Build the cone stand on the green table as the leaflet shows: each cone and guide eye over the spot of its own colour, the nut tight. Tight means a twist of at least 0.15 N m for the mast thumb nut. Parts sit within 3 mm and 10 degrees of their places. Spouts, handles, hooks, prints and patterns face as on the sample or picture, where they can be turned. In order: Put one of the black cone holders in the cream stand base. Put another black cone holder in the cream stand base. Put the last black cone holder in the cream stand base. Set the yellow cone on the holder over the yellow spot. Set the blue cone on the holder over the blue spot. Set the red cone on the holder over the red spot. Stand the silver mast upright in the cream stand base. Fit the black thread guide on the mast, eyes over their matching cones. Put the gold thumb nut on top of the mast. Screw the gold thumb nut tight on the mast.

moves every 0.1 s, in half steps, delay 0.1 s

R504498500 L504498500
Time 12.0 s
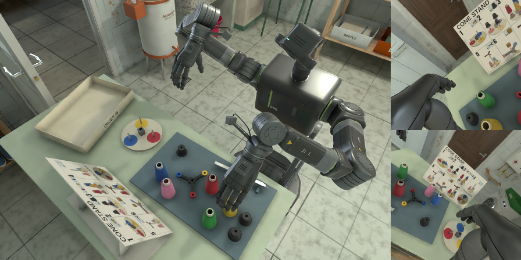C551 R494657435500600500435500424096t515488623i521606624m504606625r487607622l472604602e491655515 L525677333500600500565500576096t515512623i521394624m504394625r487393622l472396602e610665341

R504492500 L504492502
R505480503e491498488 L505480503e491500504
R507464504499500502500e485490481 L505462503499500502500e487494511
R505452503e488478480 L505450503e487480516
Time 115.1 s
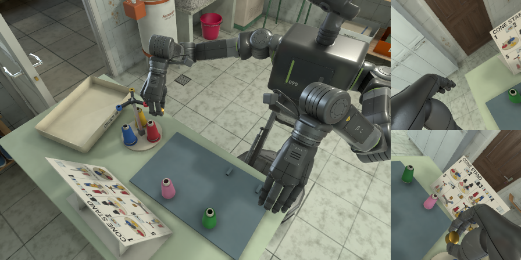C551 R463670410500600500467500406016t514530625i524561626m506561625r490542556l478541551e487669491 L545642319500600500556500583096t515512623i521394624m504394625r487393622l472396602e620642348

R414468564
R411474565
R411486565
R418500562t504521493i497486495r500501500
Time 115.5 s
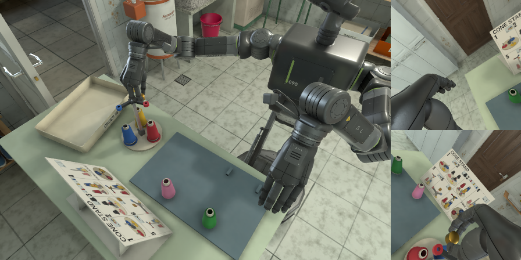C551 R447665421500600500467500406016t514530625i524561626m506561625r490542556l478541551e487664495 L545642319500600500556500583096t515512623i521394624m504394625r487393622l472396602e620642348

R445520544
R475534522
R495526507
hold
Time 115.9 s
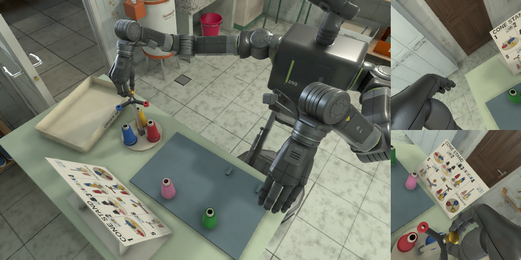C551 R435669430501600500467500406016t515530625i523561626m505561625r490543556l478541551e487663497 L545642319500600500556500583096t515512623i521394624m504394625r487393622l472396602e621642348

hold
hold
R504498501
R503502500498500499500
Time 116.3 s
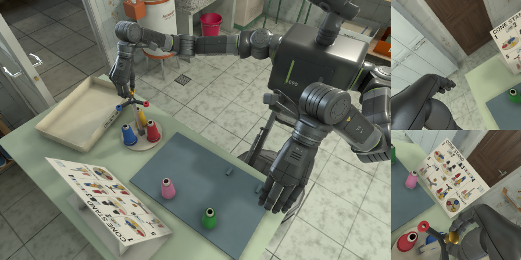C551 R434670430500600500467500406016t515530625i523561626m505560625r490543556l478541551e487664497 L545642319500600500556500583096t515512623i521394624m504394625r487393622l472396602e621642348

R503506500496500495500
R503508500495500494500
R503508500496500495500e501500506
R503506502
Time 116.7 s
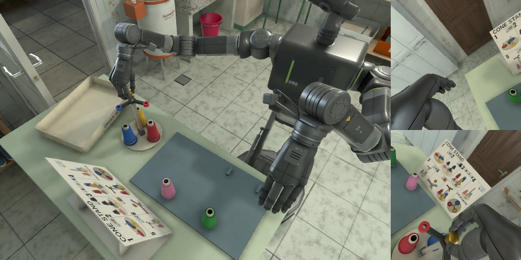C551 R434672430503600498467499406016t515530625i523561626m505560625r490543556l478541551e487665498 L545642319500600500556500583096t515512623i521394624m504394625r487393622l472396602e621642348

R503504502
R504504501
R503504500
R503504500
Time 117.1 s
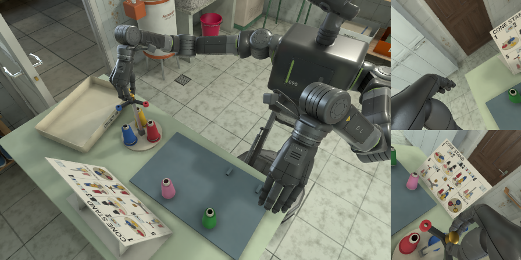C551 R434674430504600498467499406016t515530625i523561626m505560625r490543556l478541551e488665499 L545642319500600500556500583096t515512623i521394624m504394625r487393622l472396602e621642348

hold
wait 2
R504500501502500504500t503523492i498485494
R504500501504504508500t503524492
R504500501505522506500m500492496
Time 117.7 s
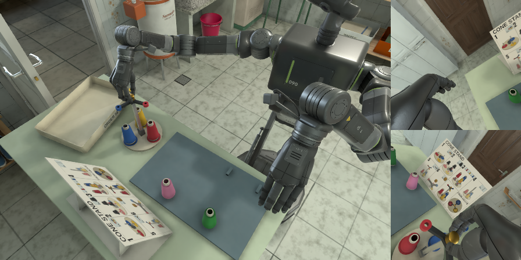C551 R434674430503600498467499406016t515530625i524561626m505560625r490543556l478541551e488665499 L545642319500600500556500583096t515512623i521394624m504394625r487393622l472396602e620642348

R504500501503544502500i497485494
R504500501502574501500
R503502500502596501500
R503502500500608500500
